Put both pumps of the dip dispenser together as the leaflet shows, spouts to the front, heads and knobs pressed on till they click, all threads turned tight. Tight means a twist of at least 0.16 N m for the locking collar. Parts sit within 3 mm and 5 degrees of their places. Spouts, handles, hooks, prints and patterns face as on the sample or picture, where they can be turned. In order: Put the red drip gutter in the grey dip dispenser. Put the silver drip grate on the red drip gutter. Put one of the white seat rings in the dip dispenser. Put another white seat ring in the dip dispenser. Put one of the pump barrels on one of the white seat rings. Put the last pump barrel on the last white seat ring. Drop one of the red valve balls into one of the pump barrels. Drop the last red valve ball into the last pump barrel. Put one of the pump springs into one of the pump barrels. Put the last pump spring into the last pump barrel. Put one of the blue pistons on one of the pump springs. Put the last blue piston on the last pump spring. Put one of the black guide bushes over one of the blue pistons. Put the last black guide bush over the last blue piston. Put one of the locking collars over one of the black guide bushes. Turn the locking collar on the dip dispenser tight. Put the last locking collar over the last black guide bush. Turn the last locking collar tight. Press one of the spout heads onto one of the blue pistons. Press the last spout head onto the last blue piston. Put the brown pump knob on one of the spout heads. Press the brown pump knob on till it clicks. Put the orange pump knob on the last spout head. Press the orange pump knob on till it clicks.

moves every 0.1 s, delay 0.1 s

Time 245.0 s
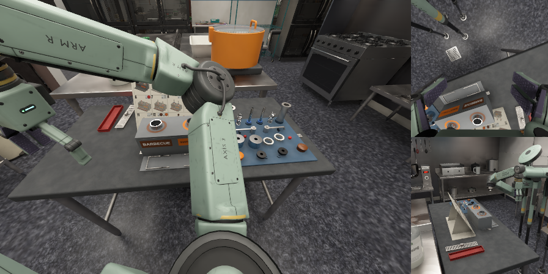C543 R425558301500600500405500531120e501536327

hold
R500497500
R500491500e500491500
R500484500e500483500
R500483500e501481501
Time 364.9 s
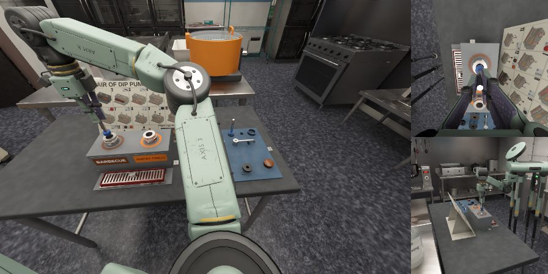C543 R408571352500600500492500600009e490536326

R500509500
R500507500
R500506500
R500505500
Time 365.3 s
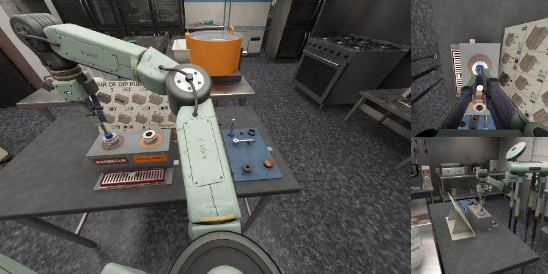C543 R408574352500600500492500600009e491537327

hold
R500502500
hold
hold
R500507500
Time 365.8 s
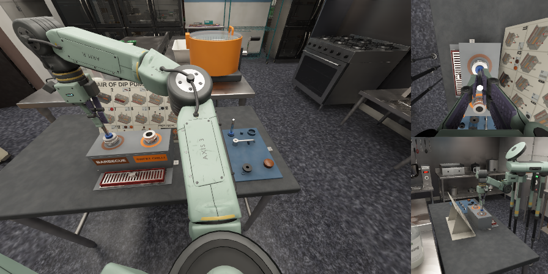C543 R408575352500600500492500600009e491538327

R500513500
R500519500
R500521500
R500517500
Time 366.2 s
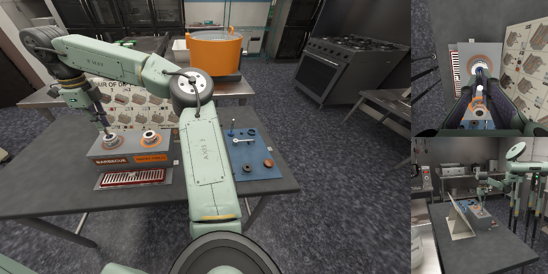C543 R408581352500600500492500600009e493540328

R500512500
R500509500
R500508500499500500513
hold
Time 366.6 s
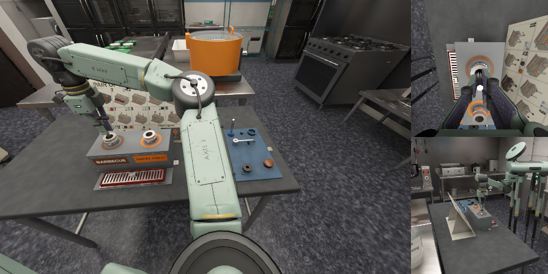C543 R408585352500600500492500600010e493542329

hold
hold
R500500500
hold
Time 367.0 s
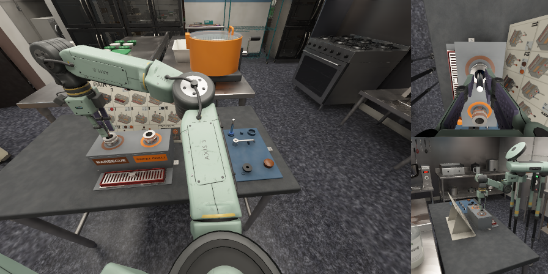C543 R408586352500600500492500600022e493542329

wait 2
R500491500
R500481500
R502471500
R507467502
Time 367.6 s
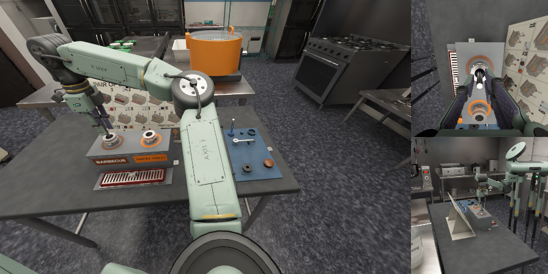C543 R408580352500600499492501600022e492539328

R523471508
R541480514500500500504
R555490519
R558496520
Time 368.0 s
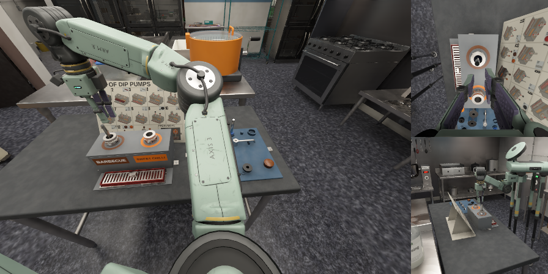C543 R420570356500600500492500600023e504535327

R561500521
R561503520
R561505520
R560506520
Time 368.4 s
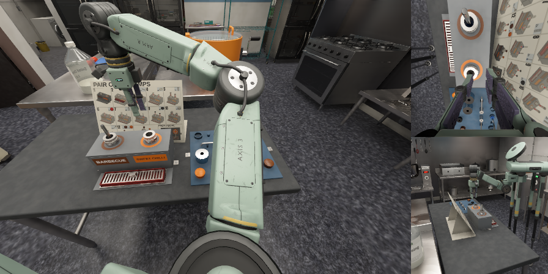C543 R446570365499600500491500600026e525537325

R560507520
R560509520
R559510520
R559510520
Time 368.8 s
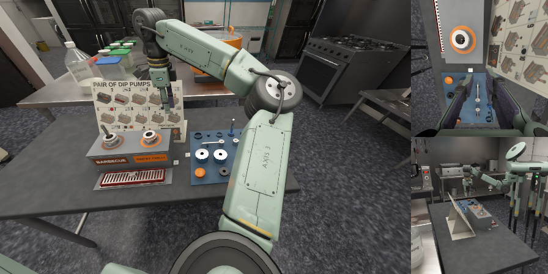C543 R474574374499600500491500600026e542541321

R559511520
R560512520
R559514520
R558515519
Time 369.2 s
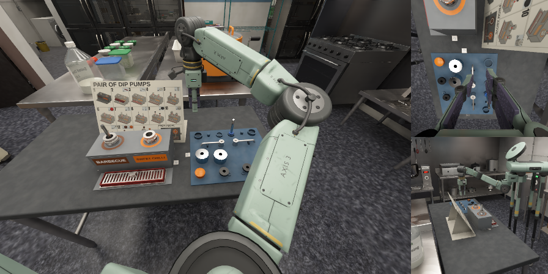C543 R496578381499600499491501600026e554545316

R558517519
R558519519
R553521518
R549523517
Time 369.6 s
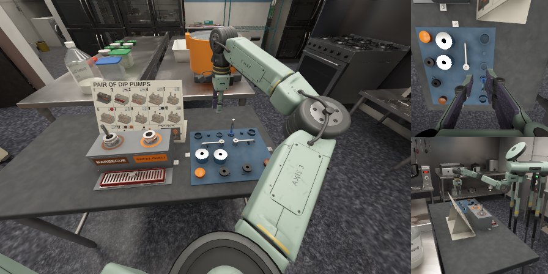C543 R521586389499600499492501600026e562551312

R536523512
R522522507
R509518503501500499500
R502512501
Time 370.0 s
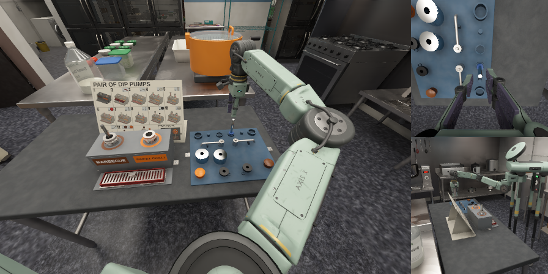C543 R535596393500600499492501600026e565556311

R500506500
hold
hold
hold
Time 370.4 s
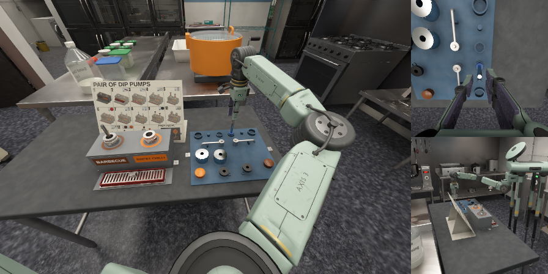C543 R535597393500600500492500600026e566556310

R501507500
R502514500
R502523500
R501527500
R501523499
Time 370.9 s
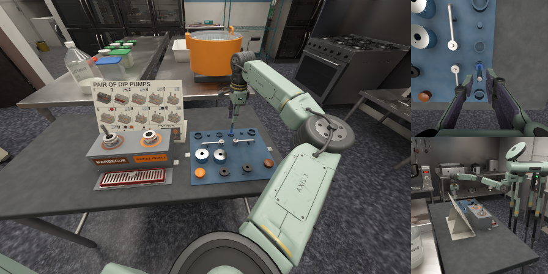C543 R535606393500600500492500600026e567561310

R500515500500500500474
R500506500
hold
hold
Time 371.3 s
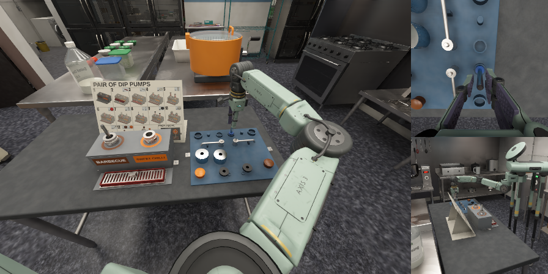C543 R536610393500600500492500600017e568562310

hold
hold
hold
hold
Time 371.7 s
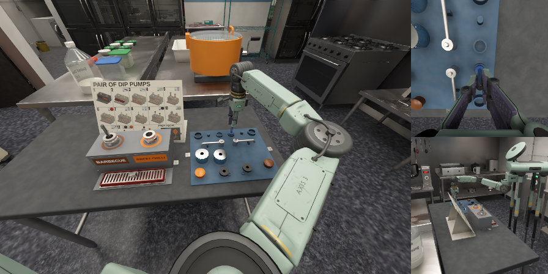C543 R536610393500600500492500600009e568562310

hold
hold
R500499500
R499491500
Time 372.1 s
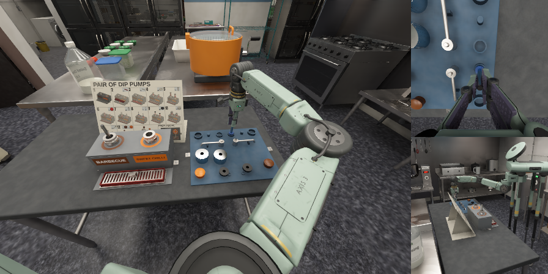C543 R536610393500600500492500600009e568562310

R497481499
R486470494
R473462488
R459462482
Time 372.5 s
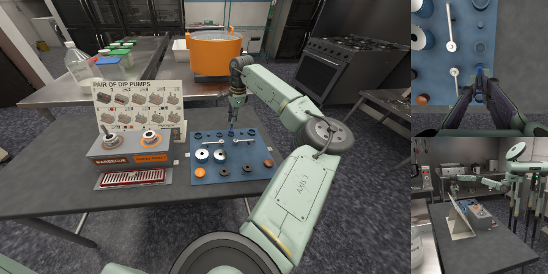C543 R531601391500600500492500600009e566556310

R454467480
R450471479
R448474478
R447476477e483488509
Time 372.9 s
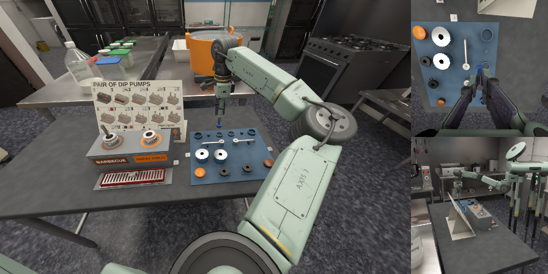C543 R512587383501600500492500600009e561549312

R447477477
R446479477
R444479476
R444481476
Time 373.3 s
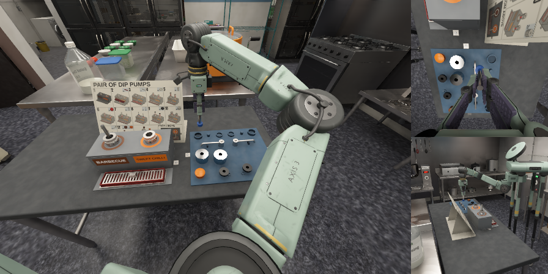C543 R486577372501600500492500600009e551543316

R444482477
R445484477
R444485476
R446488477
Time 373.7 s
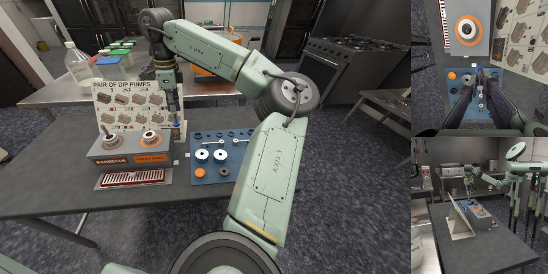C543 R462570362501600500492500600009e537537321

R451492479
R463498484500500501500
R477504490
R490509496
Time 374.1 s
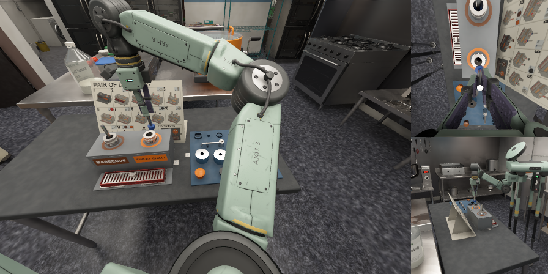C543 R446568356501600500492500600009e526534323

R497509499
R500506500
hold
hold
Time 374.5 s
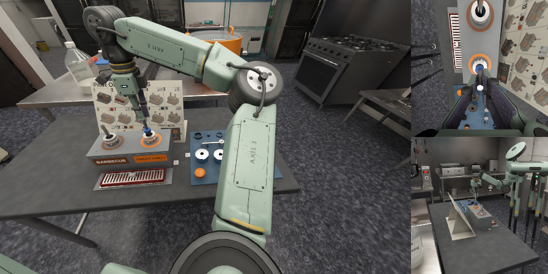C543 R445571355500600500492500600009e526535324

hold
R501503500
R501507501
R501508501
R500507500
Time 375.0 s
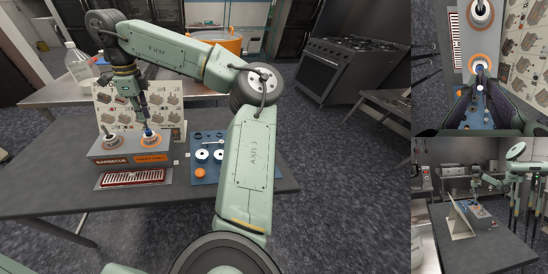C543 R446573356500600500492500600009e527536324

R500506500
R500506500
hold
hold
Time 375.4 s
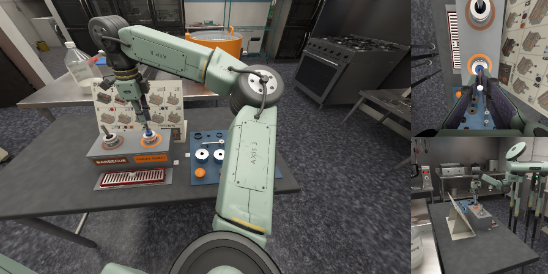C543 R446575356500600500492500600009e527537325

hold
R500507500
R500514500
R500519500
